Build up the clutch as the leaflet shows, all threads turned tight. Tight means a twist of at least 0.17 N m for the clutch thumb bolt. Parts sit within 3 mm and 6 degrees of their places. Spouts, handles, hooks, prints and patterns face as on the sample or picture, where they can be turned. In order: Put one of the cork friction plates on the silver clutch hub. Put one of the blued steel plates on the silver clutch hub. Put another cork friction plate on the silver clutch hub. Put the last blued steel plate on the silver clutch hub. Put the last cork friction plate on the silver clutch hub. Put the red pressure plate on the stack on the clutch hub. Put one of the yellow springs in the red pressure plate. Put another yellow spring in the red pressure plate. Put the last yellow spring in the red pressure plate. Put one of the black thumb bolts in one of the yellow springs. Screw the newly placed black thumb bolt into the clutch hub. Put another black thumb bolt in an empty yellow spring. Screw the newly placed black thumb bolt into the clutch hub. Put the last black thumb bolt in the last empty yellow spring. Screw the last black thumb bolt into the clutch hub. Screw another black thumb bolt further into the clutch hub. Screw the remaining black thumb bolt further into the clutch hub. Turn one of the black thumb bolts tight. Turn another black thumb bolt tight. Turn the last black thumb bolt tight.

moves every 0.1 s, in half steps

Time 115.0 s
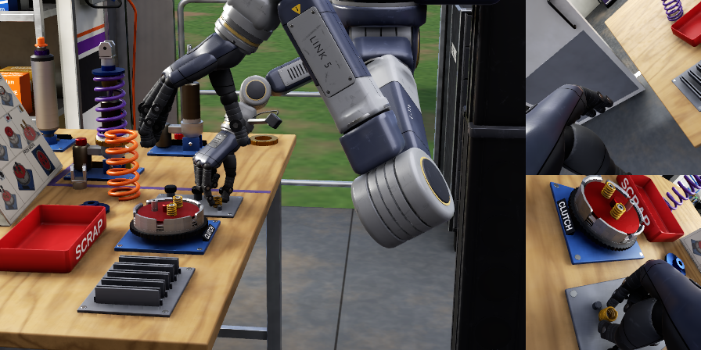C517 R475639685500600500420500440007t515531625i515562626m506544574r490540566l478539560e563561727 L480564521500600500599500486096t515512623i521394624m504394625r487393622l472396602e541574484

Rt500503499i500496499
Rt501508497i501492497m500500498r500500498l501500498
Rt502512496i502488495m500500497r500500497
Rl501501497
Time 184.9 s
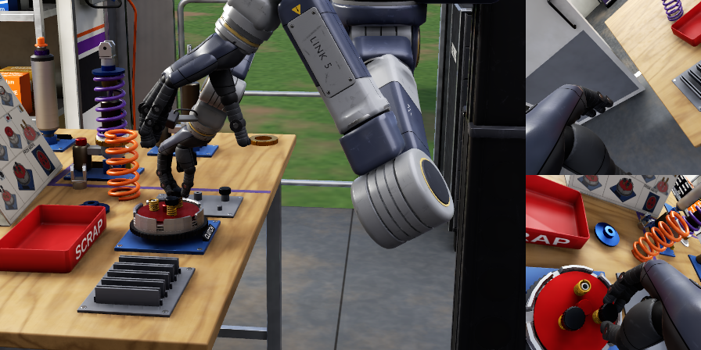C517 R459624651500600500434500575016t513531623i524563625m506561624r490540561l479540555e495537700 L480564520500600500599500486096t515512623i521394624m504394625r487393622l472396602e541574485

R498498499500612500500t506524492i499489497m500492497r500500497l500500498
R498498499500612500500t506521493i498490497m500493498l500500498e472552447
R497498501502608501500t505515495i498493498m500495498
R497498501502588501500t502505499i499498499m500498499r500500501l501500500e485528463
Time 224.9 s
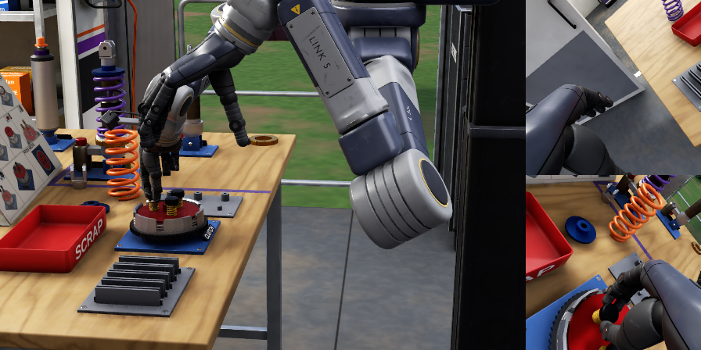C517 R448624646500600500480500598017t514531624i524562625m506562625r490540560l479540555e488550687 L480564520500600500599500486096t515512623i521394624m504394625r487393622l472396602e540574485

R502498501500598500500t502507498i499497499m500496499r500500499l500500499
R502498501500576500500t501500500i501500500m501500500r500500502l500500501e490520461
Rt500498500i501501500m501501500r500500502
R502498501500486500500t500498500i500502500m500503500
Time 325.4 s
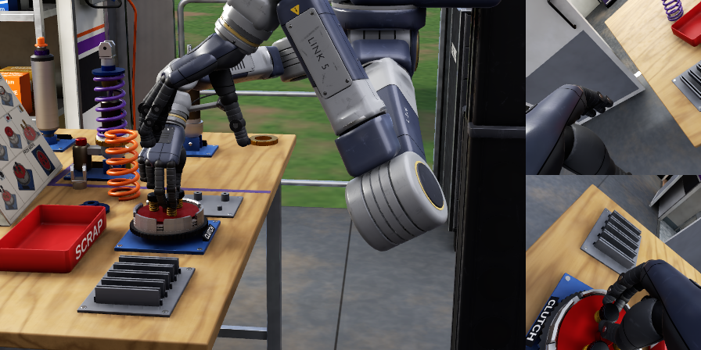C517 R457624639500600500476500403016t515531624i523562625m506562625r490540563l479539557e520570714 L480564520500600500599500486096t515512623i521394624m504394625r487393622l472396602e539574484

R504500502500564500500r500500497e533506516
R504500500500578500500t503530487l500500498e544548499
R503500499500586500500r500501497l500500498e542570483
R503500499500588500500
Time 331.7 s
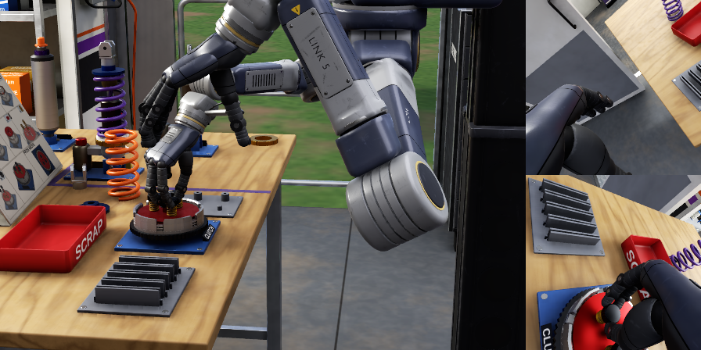C517 R457624639500600500421501439014t507532623i525559625m507564625r490540559l479540554e530582713 L480564520500600500599500486096t515512623i521394624m504394625r487393622l472396602e539574484

R499496502499572502500
R498496504499550502500t517529488m498483493r499501498l500501498
R498496504502526501500
R498496504502508501500t519529488r500501499l500501499
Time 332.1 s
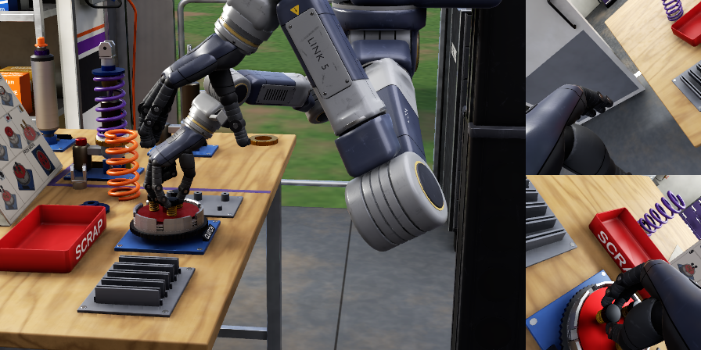C517 R457624639500600500404500473013t506533623i525559624m506564625r490541557l478541551e531590707 L480564520500600500599500486096t515512623i521394624m504394625r487393622l472396602e539574484

hold
Rt520530487r500502499
R502500501500500500500
Rt521530486i496488495
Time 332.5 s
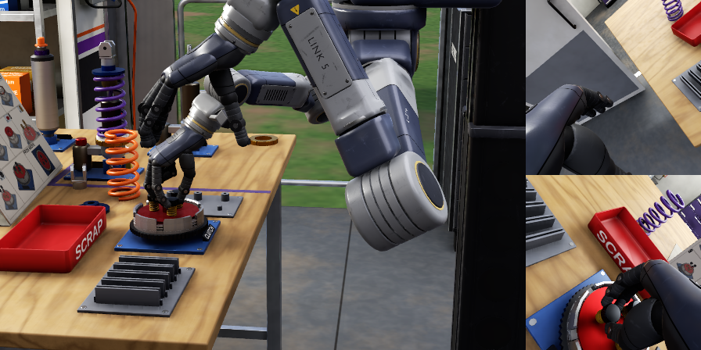C517 R457625639500600500404500473013t507533623i525559625m505563625r490543556l478542551e531590707 L480564520500600500599500486096t515512623i521394624m504394625r487393622l472396602e539574484

hold
hold
R502500501500500500500t521530486i496486494
hold
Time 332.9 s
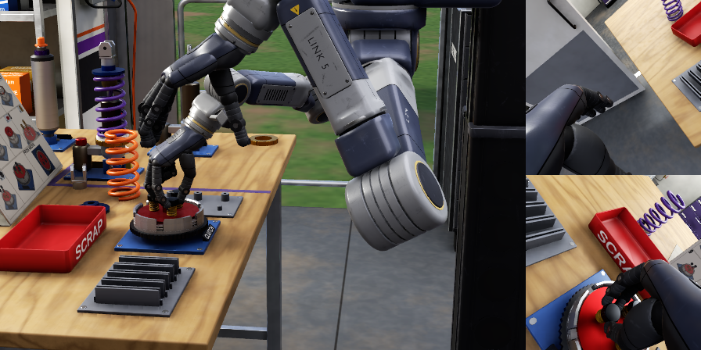C517 R457625639500600500404500472014t509533623i525560625m505563625r490543556l478542551e531590707 L480564520500600500599500486096t515512623i521394624m504394625r487393622l472396602e539574484

hold
hold
R500498500t513523492i497489496m500488495
R499496502t506508498i499496499m500496498
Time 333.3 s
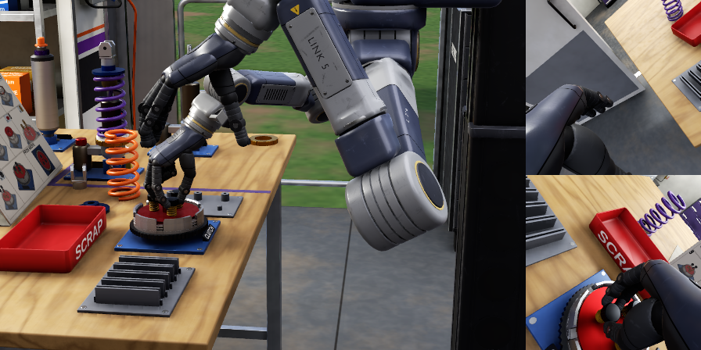C517 R457624639500600500404500471014t509533623i525560625m505563625r490543556l478542551e531590707 L480564520500600500599500486096t515512623i521394624m504394625r487393622l472396602e539574484

Rt500499500i500501500m500501500
R499496502502498501500t500498500i500502500m500502500
R499498502502482501500t501497500i500504500m500503500
R502498501500460500500t501497500i500504500m500505500
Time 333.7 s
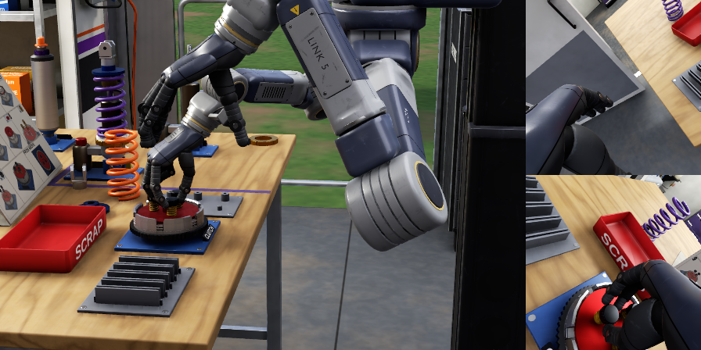C517 R457624639500600500408500462021t509528624i526563625m505566625r490543556l478542551e531589708 L480564520500600500599500486096t515512623i521394624m504394625r487393622l472396602e539574484

R504500502501436498500t504495500i499506500r500498504l501498502
R503500503501418498500t505496500m501502500r500499504l501497503
R501500503498412499500r500498507l500499504
R500498500498412499500t503501501i499501501l500499507
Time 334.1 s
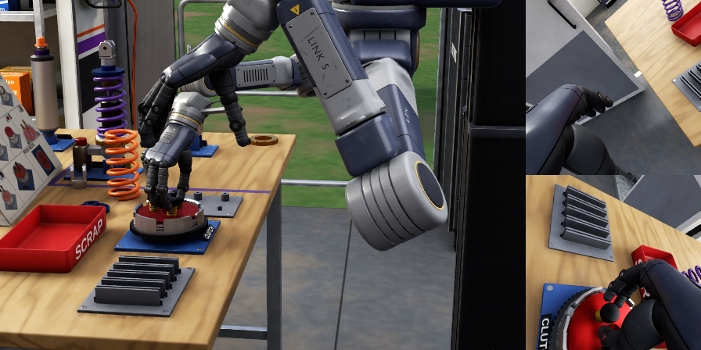C517 R457624640500600501446501416029t513524624i525569625m506569625r490541561l478540555e527578714 L480564520500600500599500486096t515512623i521394624m504394625r487393622l472396602e539574484

R500498500497422501500t502510501i499491501m500491500r500499506
R501496498497438501500t501511500i499489500m500488500
R503498499498462499500t501504499i499497499m500498499
R504498502500484500500t501514495i499495497m500496497r500500499l500501498
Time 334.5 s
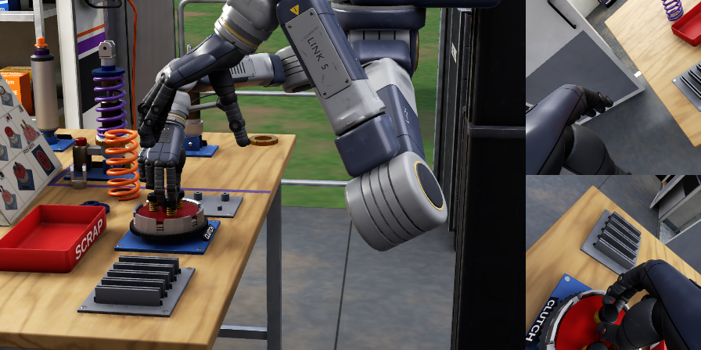C517 R457624639500600500482500402019t515529625i524563626m506563625r490540566l479539560e520575712 L480564520500600500599500486096t515512623i521394624m504394625r487393622l472396602e539574484

Rt502526490i498490496m500492495r500500497l501500497
R502498501500502500500t503530487i498486495m499488494
R503498499500516500500t502528488r500500497l501501497
R503498499500538500500i498485495m499487495r500500497l501501498e521500513
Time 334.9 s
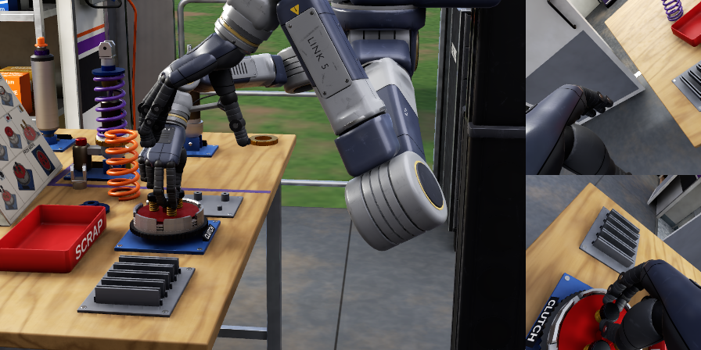C517 R457624640500600500474500403016t514532624i524563625m505563624r490540562l479540556e521576712 L480564521500600500599500486096t515512623i521394624m504394625r487393622l472396602e539574484

R503498499502560501500t503528489m500487495l500500498
R503498499502576501500r500500497l500500498e541524506
R503498499499586502500t507528489i497487496m500486494l500500498e544552488
R500498500499592502500t511528488i497489496r500501497l500501498
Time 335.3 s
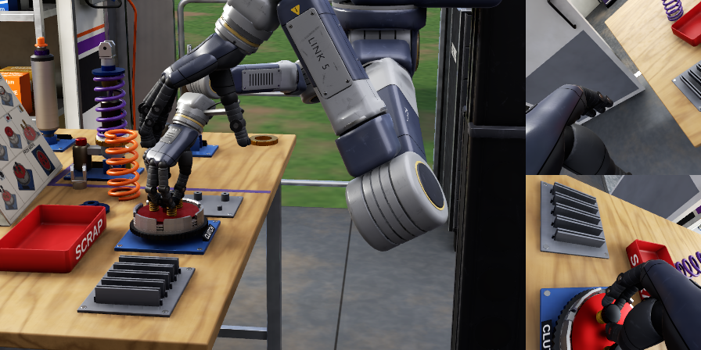C517 R457625639500600500425500434013t505533623i524559624m506564625r490540559l479540553e529581713 L480564520500600500599500486096t515512623i521394624m504394625r487393622l472396602e539574484

R499498502499586502500
R497496503501572503500t519527489i497492497m500484493l500501498
R499494502502548501500i497489495r499501498
R502494501500522500500t520526489i497487495
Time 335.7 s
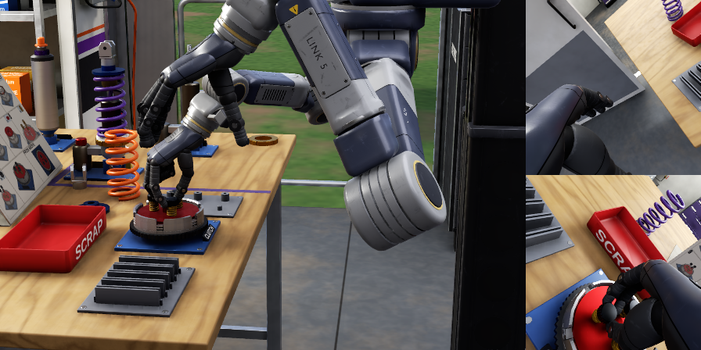C517 R456625640500600500404500473010t507535622i524562625m507558623r490541557l478541551e531591707 L479564521500600500599500486096t515512623i521394624m504394625r487393622l472396602e539574484

Rt518526489i497485494m499492496l500501499
Rr500502499
hold
R503498499500500500500t518526489i496483494m500495498
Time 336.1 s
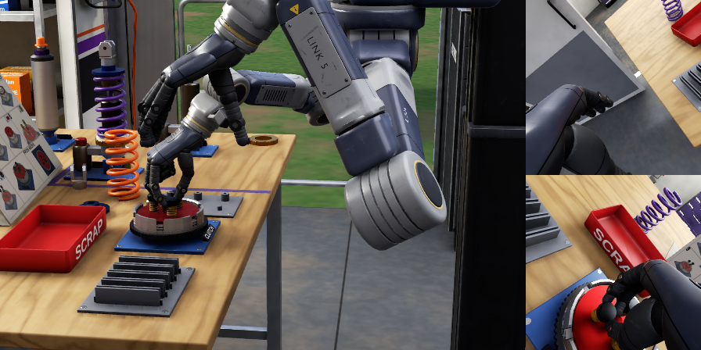C517 R456625640500600500404500474009t508535622i525563625m506557622r490543556l478542551e532591706 L480564521500600500599500486096t515512623i521394624m504394625r487393622l472396602e539574484

hold
Rt519526488i496482493
Rm500500501
hold
Rt515524489i498482493m500498499
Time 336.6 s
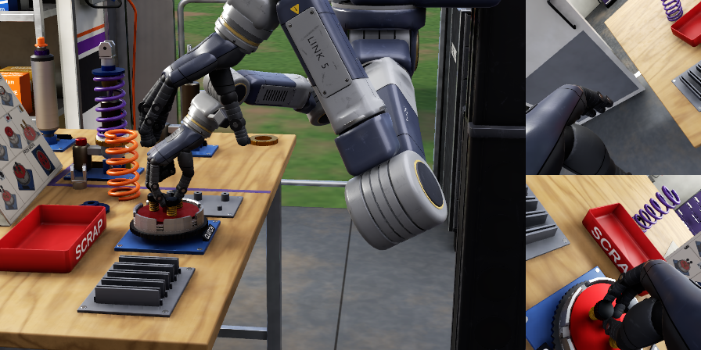C517 R456625642499600500403499474007t512536623i523564625m506552621r490543556l478542551e532591707 L480564521500600500599500486096t515512623i521394624m504394625r487393622l472396602e539575484

hold
R505498487t510515495i498489497m500498499
R507496483t501503499i499498499m500501501
R508496482501496498500t500499500i499501500m500504502
Rt501498500i500502500m500505502
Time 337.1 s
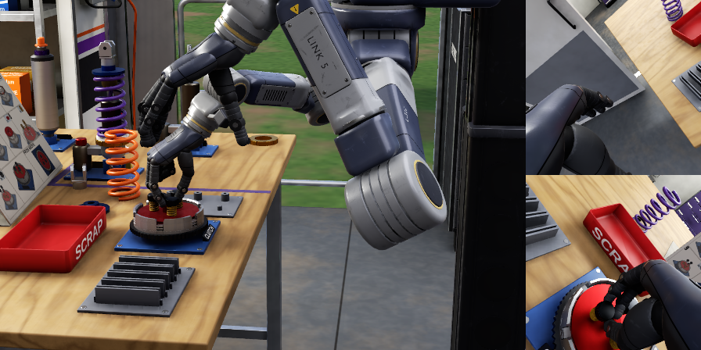C517 R456624641500600501403500474010t509534623i523565626m506553621r490543556l478542551e532591706 L480564521500600500599500486096t515512623i521394624m504394625r487393622l472396602e539575484

R506498485498496499500t502497500i500503500m500506501
Rt503494500i500506500m500511502r500499501l500499501
R505498487498494499500t504488501i500509500m501517503r500499502
R505496487t504489501i501506500m501521504r500498506l501498505
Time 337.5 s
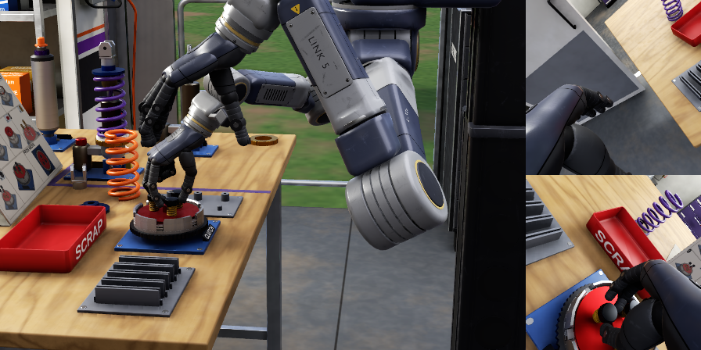C517 R457624639500600500404500472029t513525623i523573626m506566624r490542557l478541552e531591706 L480564521500600500599500486096t515512623i521394624m504394625r487393622l472396602e539574484

R502494494500496500500t503494501i501501500m502518502r500499504l501499504
R502488501500496500500m500505501r500498507l501499506
R500482506500500500500m500498501r500499505l500499504
R494478510500506500500l500499504
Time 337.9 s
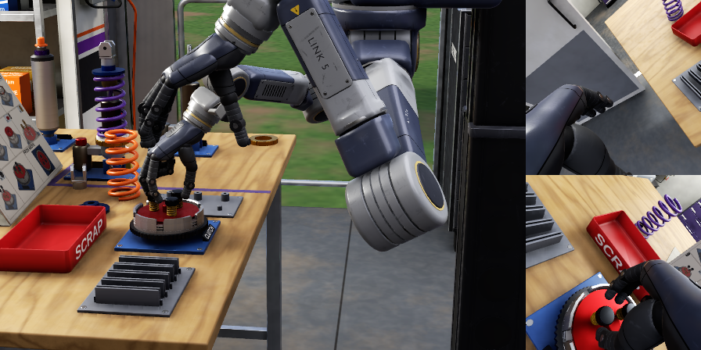C517 R456621639500600500404500472037t515521624i524572626m506574625r490540565l478539558e530590707 L480564520500600500599500486096t515512623i521394624m504394625r487393622l472396602e539574484

R487478512500514500500m500497500r500500502
R481486516500522500500
R475492520500528500500
R474498522500532500500
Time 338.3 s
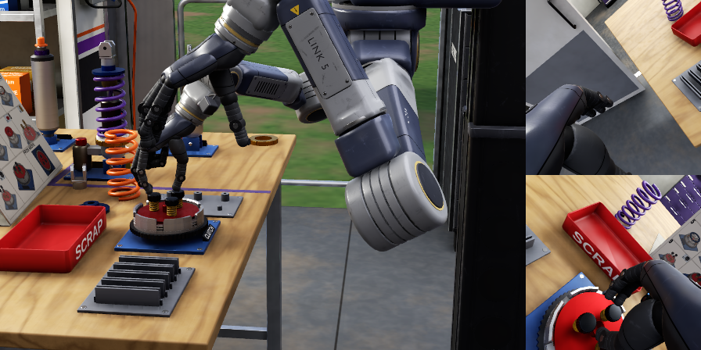C517 R451618643500600500401500489036t515521624i524572626m506572625r490540566l478539560e527590705 L480564520500600500599500486096t515512623i521394624m504394625r487393622l472396602e539574484

R476504521500528500500i500499500m500499500e483500489
R482512517502522501500t501509499i499494499m500495499r500500499l501500499e490500494
R489516511502514501500t500501500i500499500m500499500r500500501l501500500
R498520504500506500500t501511498i499494499m500495499r500500499l500500499
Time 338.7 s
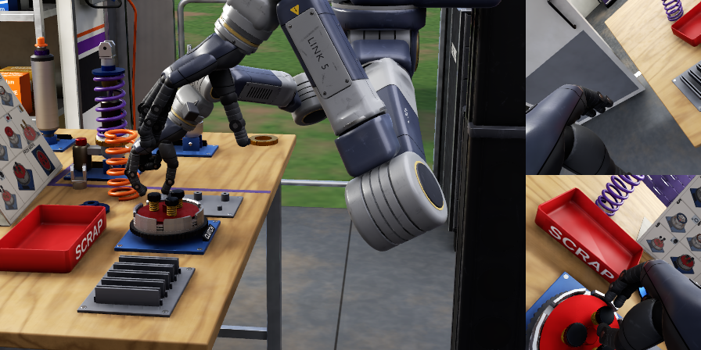C517 R448621646500600500400500504029t516526624i523569625m506569625r490540566l479539559e524590703 L480564520500600500599500486096t515512623i521394624m504394625r487393622l472396602e539574484

R501518503t499498500i500501500m500500501r500500501l500500501
R501512503
R502508501t499495501
Rm500501500
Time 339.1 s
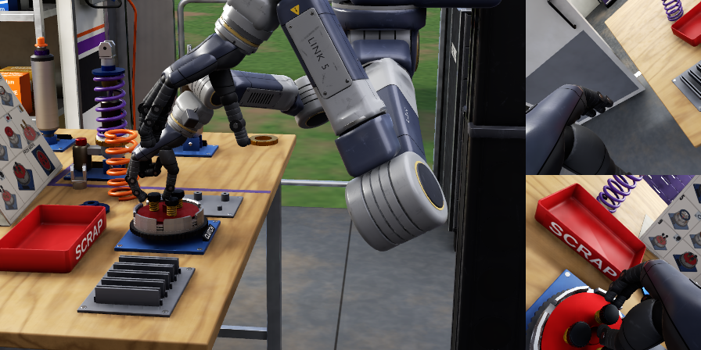C517 R448624646500600500400500504030t515524624i523569625m506569626r490540566l479539560e526592702 L480564520500600500599500486096t515512623i521394624m504394625r487393622l472396602e539574484

hold
hold
R502498501500502500500t500506500i500494500m500492499
Rt500512500i500489500m500488500
Ri500489500
